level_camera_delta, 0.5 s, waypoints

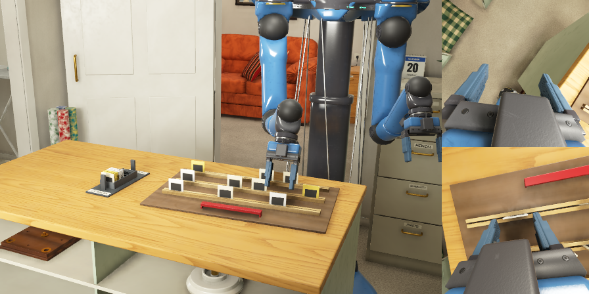R 179 548 1401, -14 90 -41, -95 0 32, 62. L 626 482 1464, 2 88 -48, -100 0 -5, 94. Base. Camera 629, 0 30 96, 100 -1 0

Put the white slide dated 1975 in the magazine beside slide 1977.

R500528500 L500500500 B500500500
